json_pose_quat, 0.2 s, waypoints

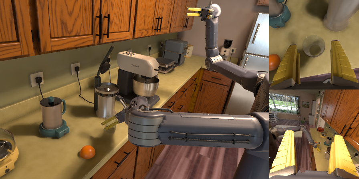R 481 -274 675, 20 98 -7, 98 -20 2, 110. L 745 140 69, 71 -10 -70, -14 -99 0, 97. Camera 267 902 668, 39 -83 -40, -88 -46 10
{"right": {"position": [0.481, -0.274, 0.675], "rotation": [0.426, -0.562, -0.468, -0.533], "gripper": 0.110}, "left": {"position": [0.745, 0.140, 0.069], "rotation": [0.027, 0.919, -0.063, 0.389], "gripper": 0.097}}

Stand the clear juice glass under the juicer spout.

{"left": {"position": [0.764, 0.137, 0.052], "rotation": [0.027, 0.918, -0.063, 0.390]}}
